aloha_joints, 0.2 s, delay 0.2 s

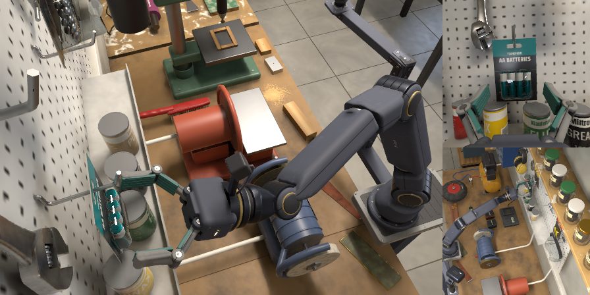R joints 37 23 64 84 -158 37 133, 714 64 1519, 92 0 39, 0 -100 0, 96. Camera 638 271 1929, -13 -54 -83, -95 30 -4
[0.651, 0.394, 1.121, 1.461, -2.753, 0.645, 2.320, 1.00]

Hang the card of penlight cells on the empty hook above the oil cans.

[0.839, 0.232, 1.208, 1.617, -2.753, 0.648, 2.480, 1.00]
